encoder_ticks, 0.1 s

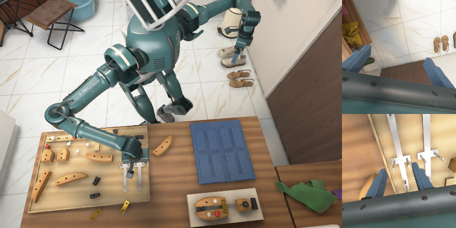R joints 95 87 -101 114 -92 84 66, 360 -418 839, 0 0 -100, -62 -78 0, 52. L joints 108 80 -85 128 -73 106 -107, 317 322 981, -1 0 -100, -39 92 0, 110. Torso joints 304. Base. Camera 618 -482 1756, -32 34 -89, 70 71 2
3125,3038,900,3348,999,3008,2796,52,3275,2957,1077,3501,1216,3250,833,110,304,0,0,2048

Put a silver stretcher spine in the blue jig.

3091,3039,881,3341,981,2960,2798,52,3275,2957,1077,3500,1216,3250,833,110,304,0,0,2048
